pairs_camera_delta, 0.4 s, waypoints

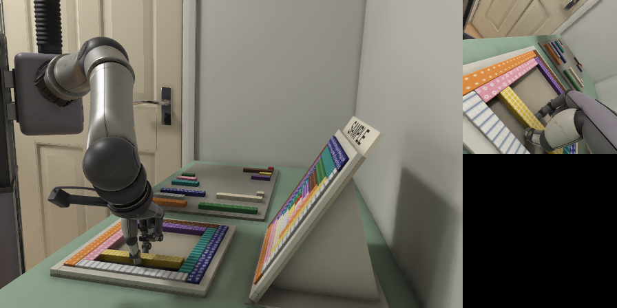R -148 167 596, -1 98 19, 20 -18 96, 7, tips 13 26 104, 13 54 105, 6 38 53, -8 36 47. Base. Camera 302, 3 -98 -19

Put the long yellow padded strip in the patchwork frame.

position x=+0 y=-2 z=+0 rotation rx=-8.7 ry=-0.8 rz=+3.1 grip=+6 thumb thumb_x=+0 thumb_y=-4 thumb_z=+0 index index_x=+0 index_y=+4 index_z=+0 middle middle_x=+0 middle_y=+0 middle_z=+0 ring ring_x=+0 ring_y=+0 ring_z=+0 | base forward=+0 left=+0 turn_left=+0.0
